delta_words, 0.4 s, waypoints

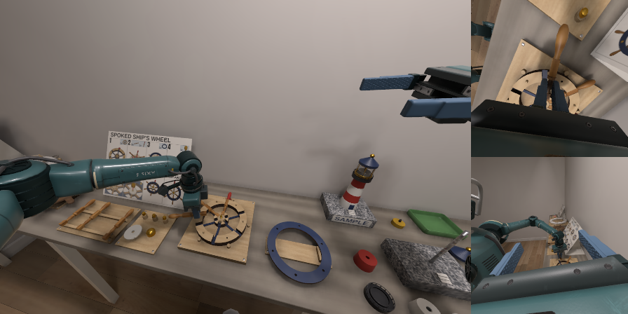R 238 40 260, -98 7 17, 16 -13 98, 110. L -136 453 378, -1 100 0, -11 -1 99, 10. Base. Camera 525, 0 51 86, 100 0 0

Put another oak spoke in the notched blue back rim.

R right 0 L right 36 down 23 away 2 ccw 11 close 10 B500500500
